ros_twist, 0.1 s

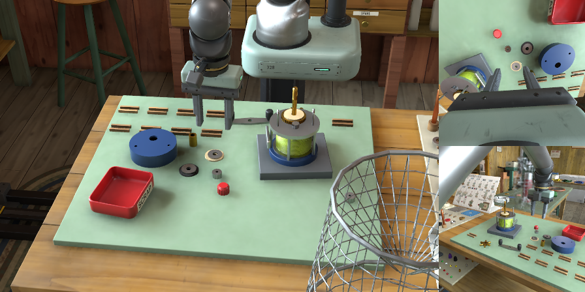R 634 -101 132, 0 0 -100, -12 -99 0, 48. Base. Camera 1685 81 855, -79 -13 -59, -14 99 -3

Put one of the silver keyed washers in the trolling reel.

twist: {linear: {x: 0.054, y: -0.122, z: -0.161}, angular: {x: -0.01, y: -0.03, z: -0.30}}
gripper: {position: 0.048}
cmd_vel: {linear: {x: 0.000, y: 0.000}, angular: {z: 0.00}}
